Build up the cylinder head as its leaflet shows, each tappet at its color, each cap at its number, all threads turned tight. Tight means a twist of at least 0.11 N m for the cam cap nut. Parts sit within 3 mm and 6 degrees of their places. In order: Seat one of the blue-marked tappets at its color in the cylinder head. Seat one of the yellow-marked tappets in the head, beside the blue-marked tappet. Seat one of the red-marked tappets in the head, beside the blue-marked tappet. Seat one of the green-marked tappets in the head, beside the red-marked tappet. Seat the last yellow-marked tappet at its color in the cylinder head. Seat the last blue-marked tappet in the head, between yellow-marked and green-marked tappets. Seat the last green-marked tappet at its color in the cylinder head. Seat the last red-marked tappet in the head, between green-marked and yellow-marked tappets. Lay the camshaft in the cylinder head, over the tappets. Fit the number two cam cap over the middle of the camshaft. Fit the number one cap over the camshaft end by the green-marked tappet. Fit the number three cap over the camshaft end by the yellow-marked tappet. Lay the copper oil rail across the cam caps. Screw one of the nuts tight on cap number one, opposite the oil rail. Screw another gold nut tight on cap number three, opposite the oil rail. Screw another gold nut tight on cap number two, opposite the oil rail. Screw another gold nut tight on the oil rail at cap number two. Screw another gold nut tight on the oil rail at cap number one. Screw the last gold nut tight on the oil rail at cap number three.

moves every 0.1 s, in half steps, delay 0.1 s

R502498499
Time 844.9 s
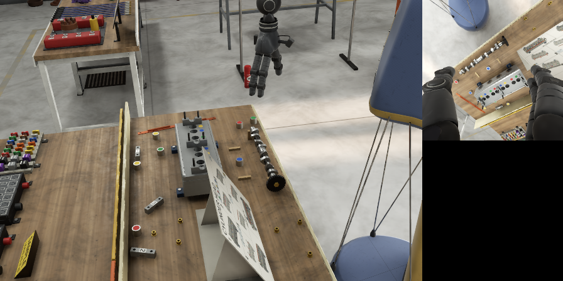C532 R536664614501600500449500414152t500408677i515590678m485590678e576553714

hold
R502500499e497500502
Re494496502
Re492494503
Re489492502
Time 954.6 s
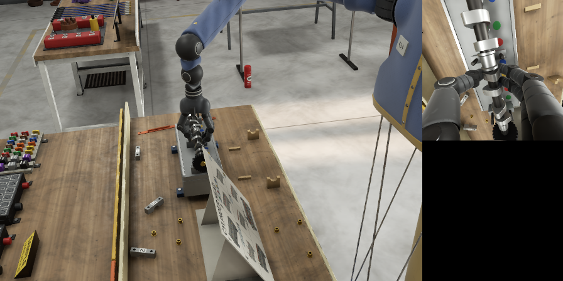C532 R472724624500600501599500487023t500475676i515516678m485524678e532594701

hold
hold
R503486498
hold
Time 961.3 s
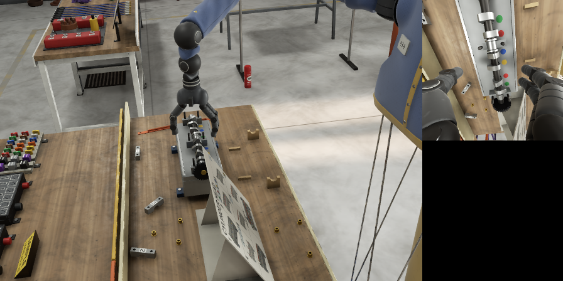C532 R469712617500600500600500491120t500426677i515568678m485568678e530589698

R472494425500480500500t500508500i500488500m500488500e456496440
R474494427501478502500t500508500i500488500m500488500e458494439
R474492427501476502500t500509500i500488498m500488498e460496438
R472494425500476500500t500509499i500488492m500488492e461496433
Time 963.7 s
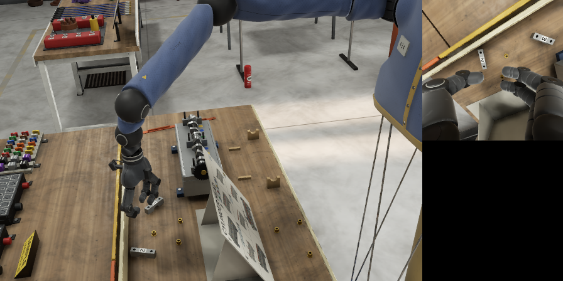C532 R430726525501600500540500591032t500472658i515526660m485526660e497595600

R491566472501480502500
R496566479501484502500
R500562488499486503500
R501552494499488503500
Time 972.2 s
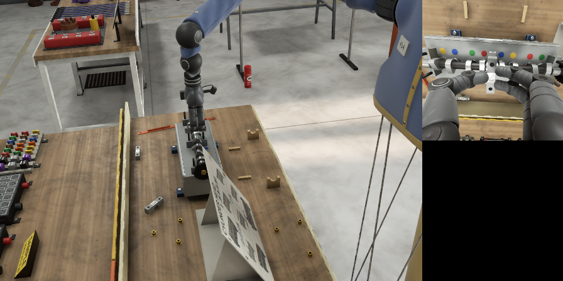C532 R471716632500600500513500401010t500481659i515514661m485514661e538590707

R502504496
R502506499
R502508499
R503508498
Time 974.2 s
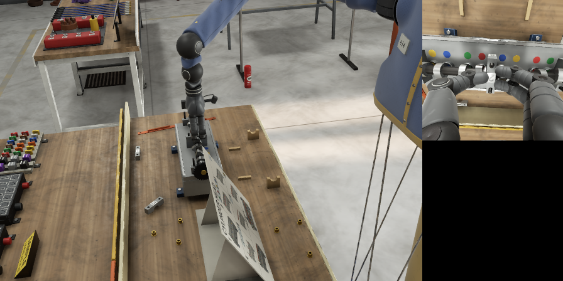C532 R471726632500600500513500401010t500481659i515514661m485514661e536594705

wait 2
R501496497t500509495i500493496m500493496
R501494497t500503499i500498499m500498499
R502492496t500499500i500501500m500501500
R503490498t500497500i500503500m500503500
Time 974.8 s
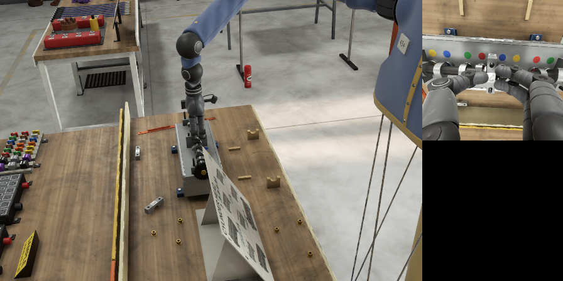C532 R471726632500600500513500401010t500481660i515513661m485514661e536594705

Rt500496499i500504500m500504500
Rt500496500i500507500m500507500
Rt500499500
Rt500501500m500503500
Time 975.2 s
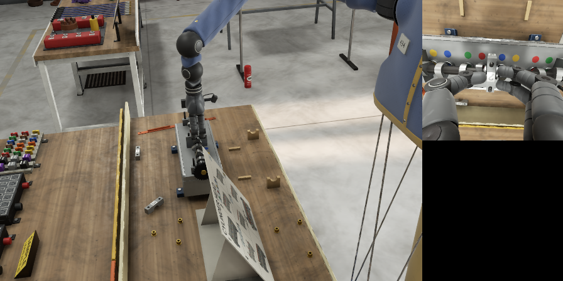C532 R471725632500600500513500401020t500477659i515519661m485519661e536594706

Rt500501499
Ri500500499
hold
R503496501
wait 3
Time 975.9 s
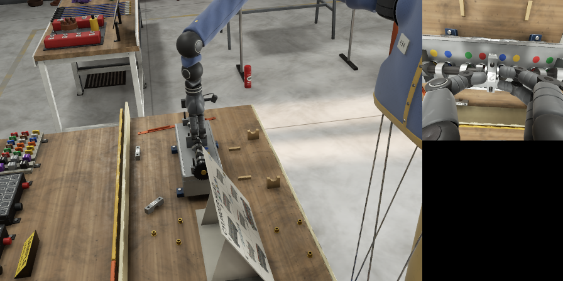C532 R471725632500600500513500401020t500478658i515520660m485521661e536594706

R503478498t500492500i500509500m500509499
R501460497t500485503i500517505m500517504
R486448504500498500500t500483511i500524518m500524517
R471448514t500474518i500526517m500526517
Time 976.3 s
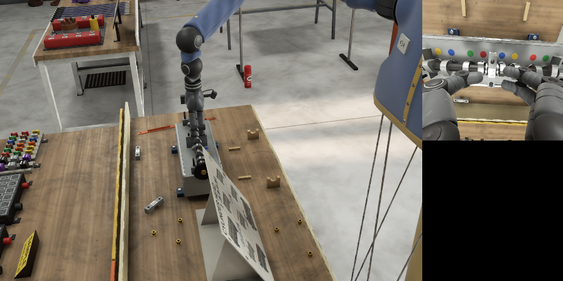C532 R470720632500600500514500401042t500467660i515532663m485532663e537592707

R445462526t500474513i500520509m500520509
R426480534500498500500t500478507i500518503m500518503e482488480
R420492538500496500500t500489501
R418492539
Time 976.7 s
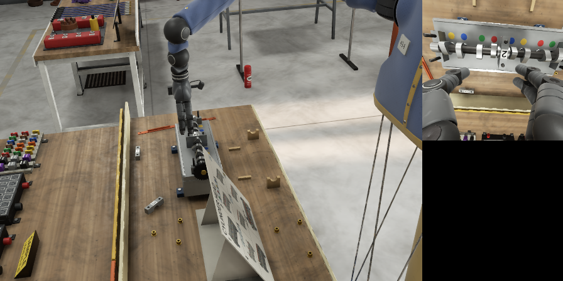C532 R457714639500600499515499401100t500437678i515560678m485560678e536589705

R420494538501496502500t500498499
R423496539501496502500
R421496537501496502500e460502454
R420498538501496502500
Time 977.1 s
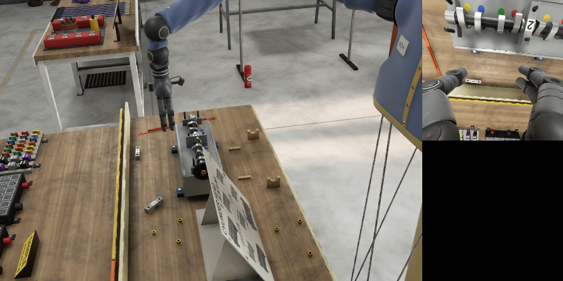C532 R439713648501600499518499402107t500435676i515564679m485564678e530589698

R420506538502496503500
R424520538502496503500
R426530534501496502500
R434546531501496502500
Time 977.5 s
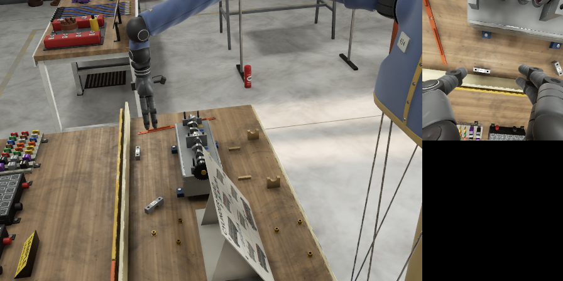C532 R421716656501600499521499402107t500434676i515564679m485564678e521591687

R444560527502496503500
R455570522502496503500
R469578515
R481580508502498503500
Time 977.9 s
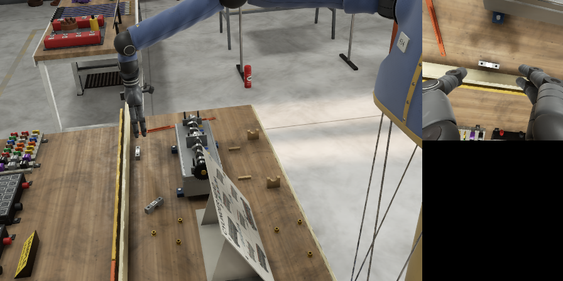C532 R409730662501600499524498403107t500434676i515564679m485564678e512601672

R491574504502498503500e480566444
R498564501
R503546501501498502500
R504530499
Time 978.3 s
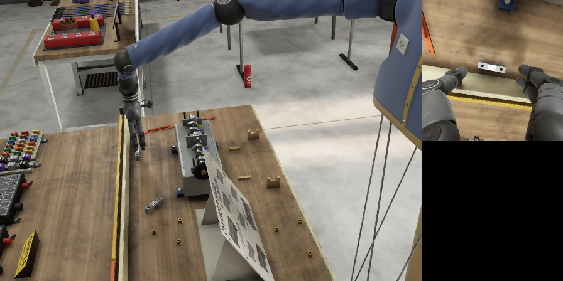C532 R406746663500600499525499403107t500434676i515564679m485564678e509613662

R506516498
R505504497
hold
hold
hold
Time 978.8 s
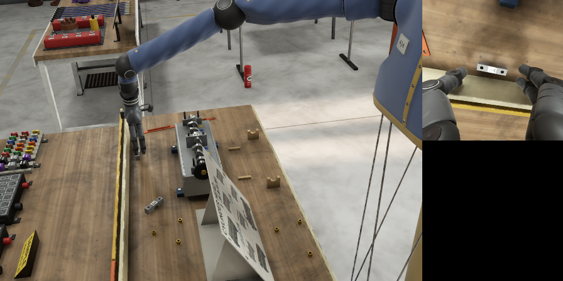C532 R406750663500600499526499403107t500434676i515564679m485564678e508617660

hold
hold
R509496499
hold
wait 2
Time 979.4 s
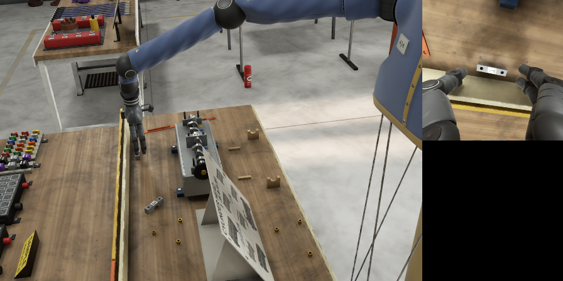C532 R406750663500600499526499403107t500434676i515564679m485564678e509616661

R506512498t500506500i500497500m500496500
R506530498t500514500i500489500m500488500
R506538498
R504530499i500489500m500488500
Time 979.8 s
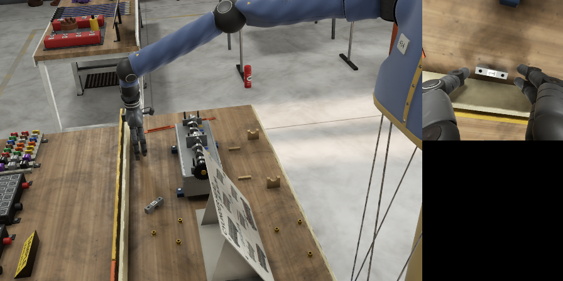C532 R407754663500600499526499403091t500443676i515558678m485557678e508619659

R507522500t500503500i500489496m500488494
R506514498t500503500i500489494m500493498
R506506498t500501500i500495497m500498500
R506504498t500504500i500497501m500495500
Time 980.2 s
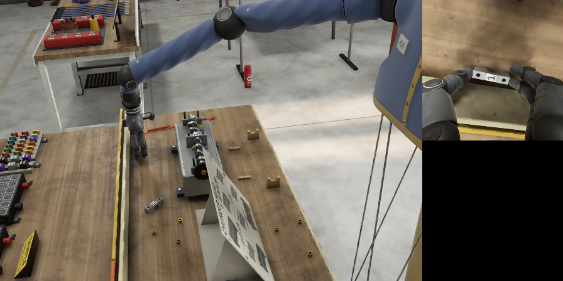C532 R406760663500600499526499403075t500448676i515544674m485547675e508624655

Rt500514498i500492501m500487498
Rt500523496i500484499m500481496
Rt500525496i500484498m500479496
Rt500525496i500488494m500476491
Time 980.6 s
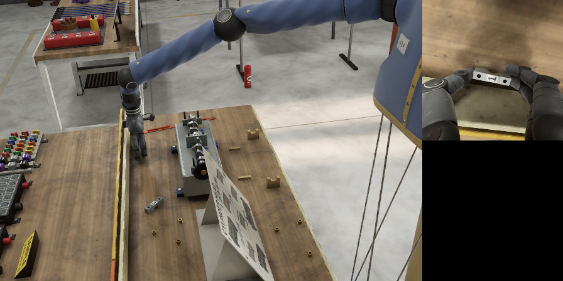C532 R406760663500600499526499403066t500452676i515533674m485547676e508625654

R509496499i500494494m500474490
Rm500472490
Rt500520496i500502499m500474493
Rt500517497i500504500m500477495
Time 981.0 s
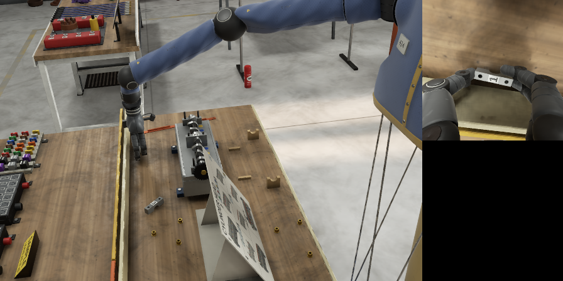C532 R407760664500600499526499403060t500454676i515524668m485549672e508625655

Rt500515498i500504501m500478496
Rt500514498i500504501m500479496
R506492498t500513498i500504501m500481496
R506474498503498501500t500513498m500478496
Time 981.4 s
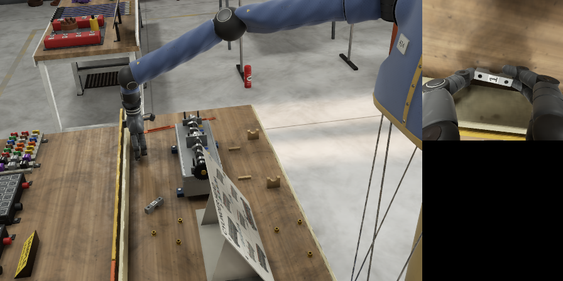C532 R407760663500600499526499403063t500454676i515529669m485549672e508625655

R508450497503494501500m500479496
R509424496503486501500
R513404494503480501500
R519394485503474501500
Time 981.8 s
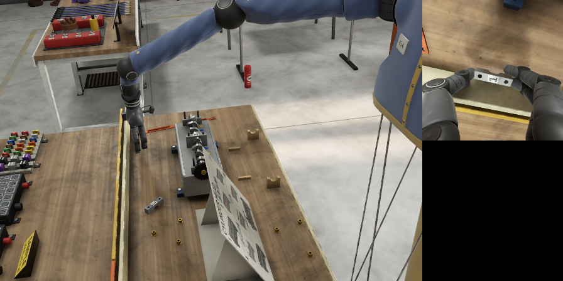C532 R407749663499600501533502406064t500453676i515531670m485549672e509617662

R525396476502468499500e510422529
R533402466502464499500e510420527
R542408458502460499500e516430535
R552420447502458499500e521452536
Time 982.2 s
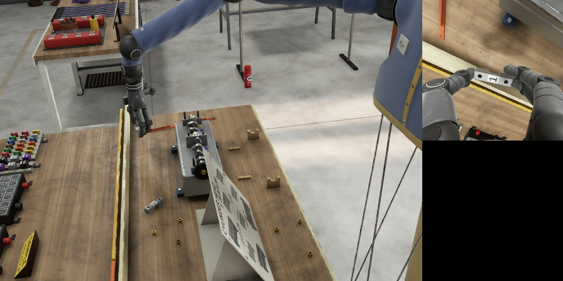C532 R413727657497600503555504417064t500453677i515531670m485549672e513597674

R560434439502456499500e524468537
R566448433502456499500e520476530
R567460427499454498500e517472522
R571474422499452498500
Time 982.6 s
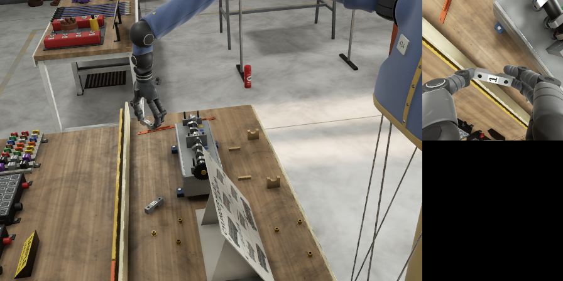C532 R425714645495600503579506439064t500453677i515531670m485549672e520586685

R576486422501452497500
R573490419499454498500
R573496419498454497500
R575498420499454498500
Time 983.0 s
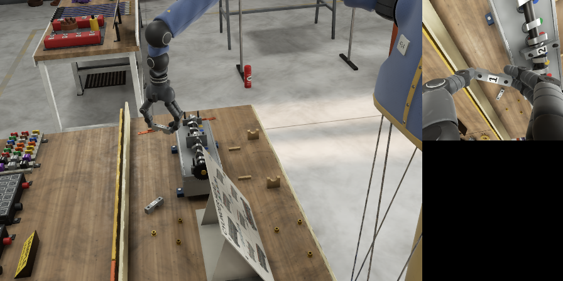C532 R441712628494600502595506470064t500453677i515531670m485549672e523581688

R575498420499456498500e495490492
R576498422499460498500e492492488
R573498421499462498500m500480497e490496485
R574502423499464498500e488500482
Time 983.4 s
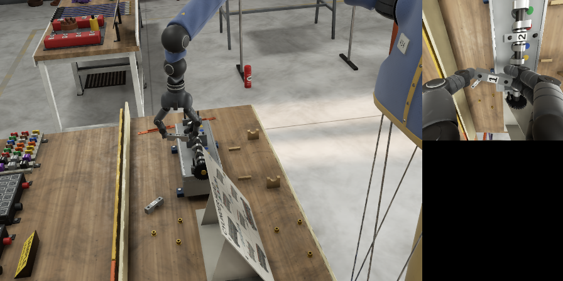C532 R457712611495600500600505502064t500453677i515531670m485549672e523578687

R571500422499468498500e486498478
R565502431499474498500e485504477
R556506440500480500500e485506477
R539512458500488500500e487506480
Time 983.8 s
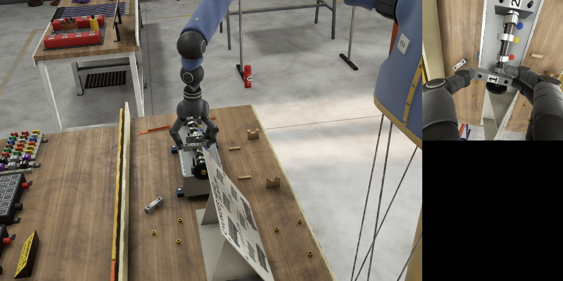C532 R471713596495600499597505525064t500453677i515531670m485549672e520577683

R524514475499492498500e492514491
R512508490e497512499
hold
hold
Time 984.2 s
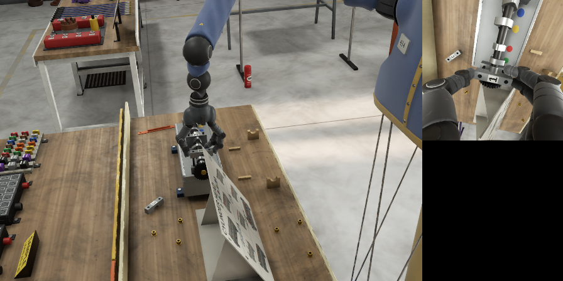C532 R475716591495600498595505530064t500453677i515531670m485549672e518578679

R503496498
hold
hold
hold
hold
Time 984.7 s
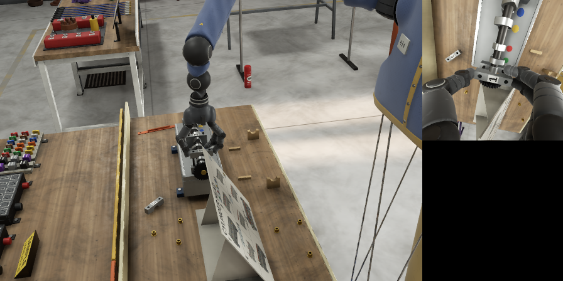C532 R475716591496600498595505529064t500453677i515531670m485549672e518578679

hold
R502496499
R501496497
hold
R502498499
hold
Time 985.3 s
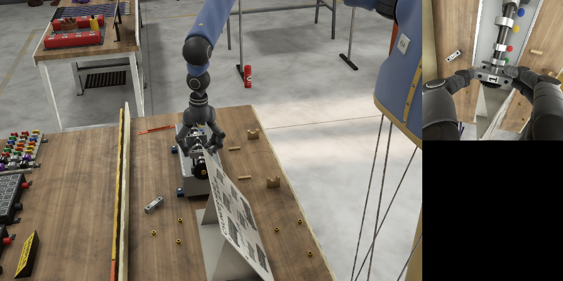C532 R475716591496600498595505529064t500453677i515531670m485549672e518578679

hold
R503498498
R505500497
R505502497502498499500
R503504498
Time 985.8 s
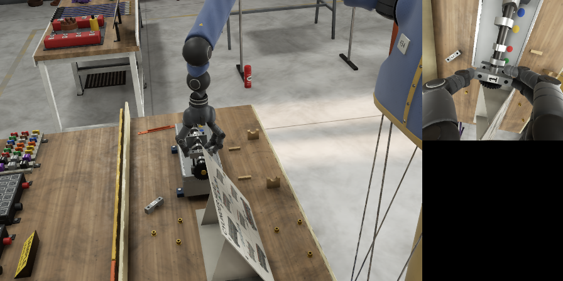C532 R475716591496600498595505529064t500453677i515531670m485549672e518578679

R501506497500500500500
R502508499
R503508498
R503508498
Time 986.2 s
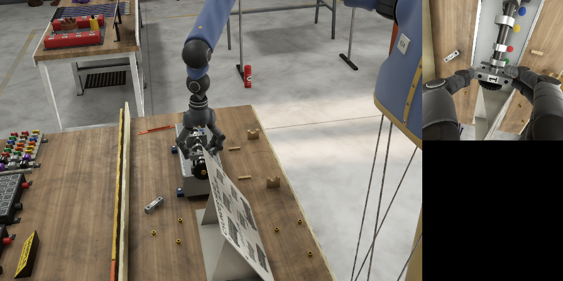C532 R475718591496600499595504530064t500453677i515531670m485549672e517579679

R503508498
R503508498
R502508499
R502508499
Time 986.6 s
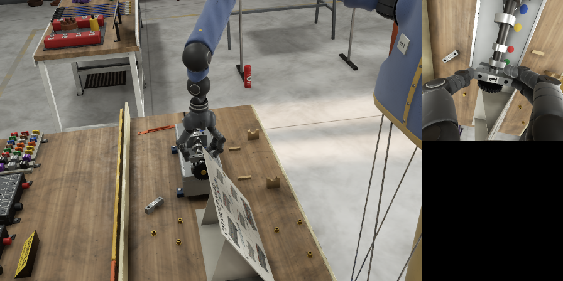C532 R475721591496600498595504530064t500453677i515531670m485548672e517581678

R503508498
R503508498
R502508499
R502508499
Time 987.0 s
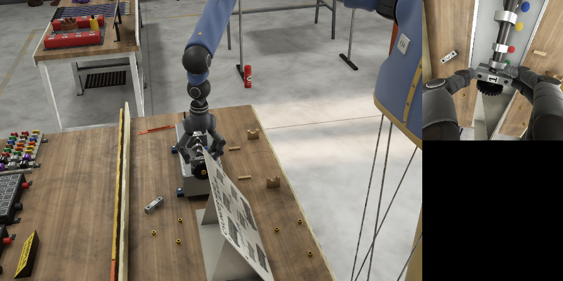C532 R475723591496600498595504530064t500453677i515531670m485548672e516583678

R502508499
R503508498
R503506498
hold
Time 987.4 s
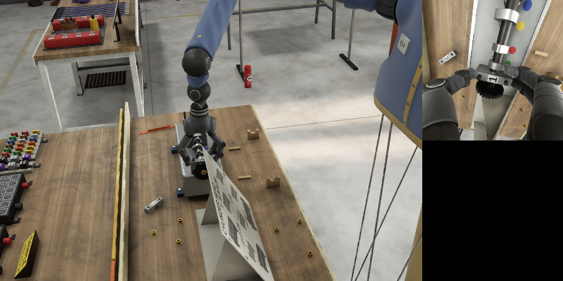C532 R475726591496600499595504530064t500453677i515532669m485548672e516584677

R502496499
hold
hold
hold
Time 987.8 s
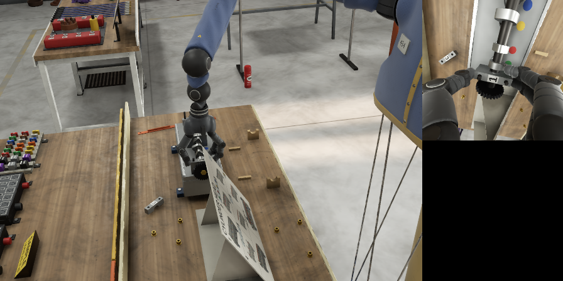C532 R475726591496600498595504530064t500453677i515531670m485548672e516584678

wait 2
R504496499t500507499m500490499
R504494499t500501500m500499500
R503492498t500499500i500501503m500502503
R502492499t500498500i500503506m500503505
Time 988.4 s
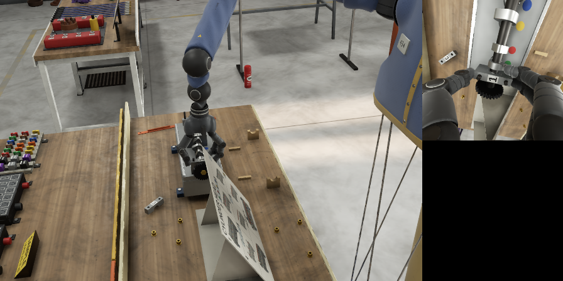C532 R475725591496600498595504530066t500452677i515531670m485549672e516584678

Rt500497500i500503507m500503505
Rt500492500i500513506m500507503
Rt500490500i500518503
Rt500494500i500517501m500503500
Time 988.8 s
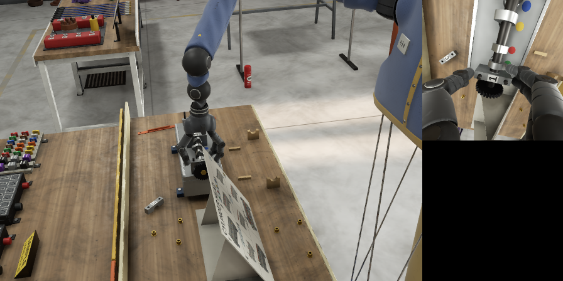C532 R475725591496600498595504530075t500448677i515537677m485554678e516584678

Ri500511500
R503492498t500498500i500508500m500502500
R503472498502500499500t500492500i500511500m500507500
R497450495501500497500
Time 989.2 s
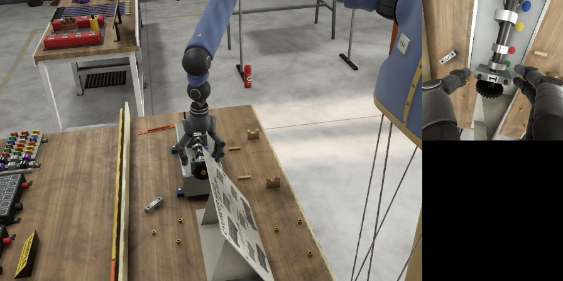C532 R475724591496600498595504530092t500442677i515555678m485558678e516583678

R470442484501500497500
R442450473502500496500
R415470462502500496500e467484431
R405486457502506496500i500501500
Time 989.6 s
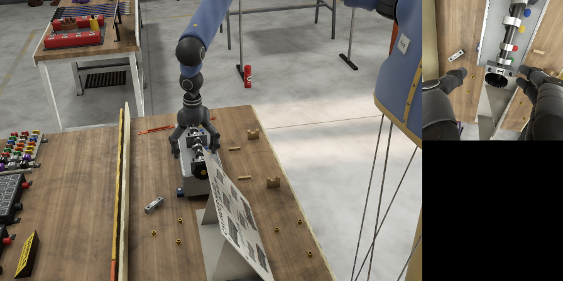C532 R469714588498600499595502530107t500434677i515563678m485564678e515578674

R417494464502530499500
R438498474501560502500
R460500483499580503500
R473502489499588503500e489534483
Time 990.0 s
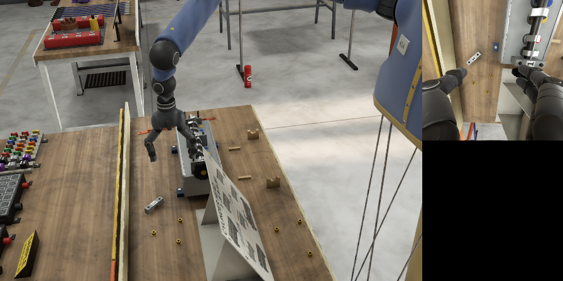C532 R450713581501600500600499508107t500434677i515564679m485564678e508580661

R481504489499590503500
R482506488501592502500
R483510489500592500500
R482510490500592500500e493538490
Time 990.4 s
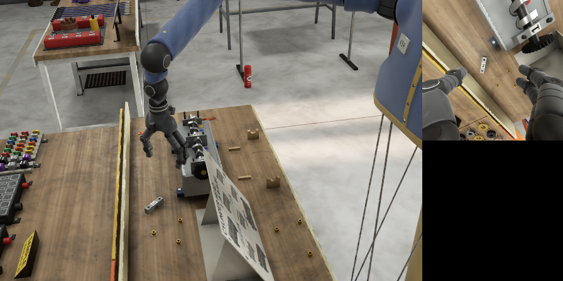C532 R445715579500600500582500443107t500434677i515564679m485564678e507587658

R485512491501592502500e493538486
R487512492501592502500e492540488
R488514493499592503500e495540492
R486518493498592501500e494542487
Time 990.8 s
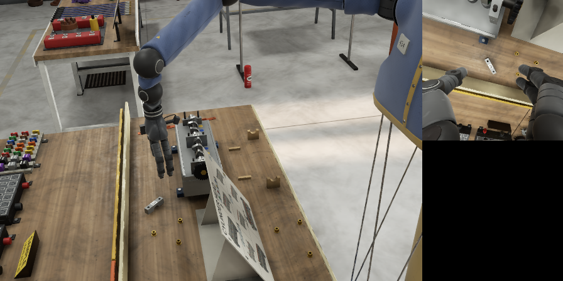C532 R441718577500600500526500404107t500434677i515564679m485564678e505595656

R487524492500592500500e495546482
R485534491500586500500e495542477
R481562489501556502500e488532460
R480586487501522502500e486538449
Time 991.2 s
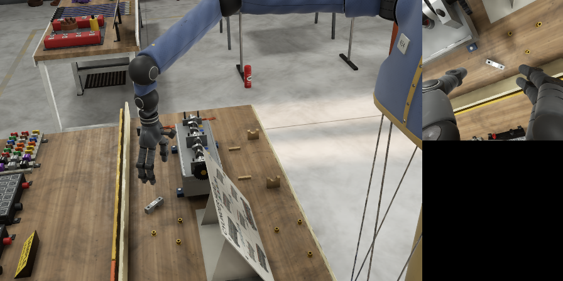C532 R437724576501600500459500409107t500434677i515564679m485564678e505603653

R483594489e493550457
R491582494e499552469
R499564498e501544480
R503546501e499534484
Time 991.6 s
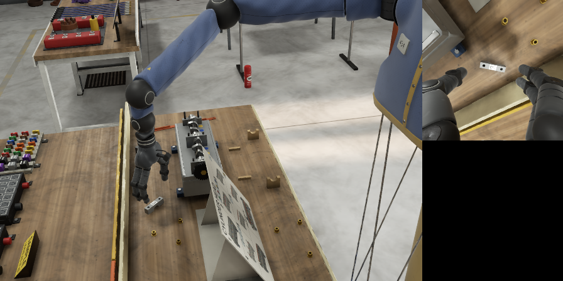C532 R433743574501600500450501413107t500434677i515564678m485564678e503612644

R503520501
R503504498
hold
hold
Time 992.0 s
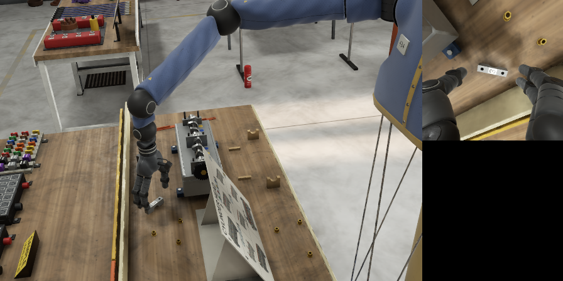C532 R433749574500600500451500413107t500434677i515564678m485564678e503615643

hold
hold
R502514499t500509500i500493500m500491500
R502530499t500512500i500489500m500488500
R502538499t500511500i500489500m500488500
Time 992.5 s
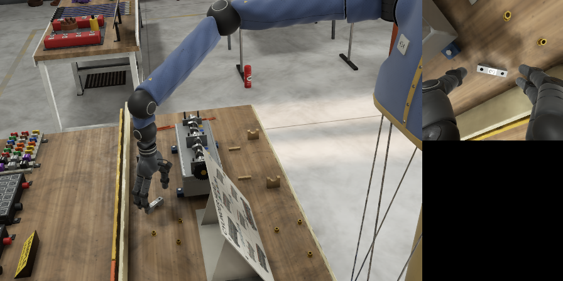C532 R433751574500600500451500413104t500436677i515563678m485562678e503616643

R500532500t500506500i500489500m500488498
R502524499t500504500i500489495m500489494
R502514499t500504500i500492496m500495499
R502506499t500499500i500495495
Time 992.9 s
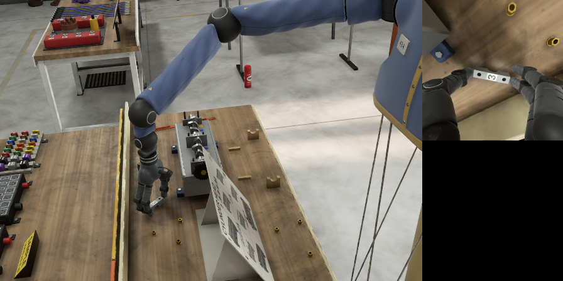C532 R433759574500600500451500413078t500447677i515548677m485546676e503621640

R504504499t500508499i500495501m500493500
Rt500517498i500489501m500484497
R502498499t500526496i500484500m500479495
Rt500524496
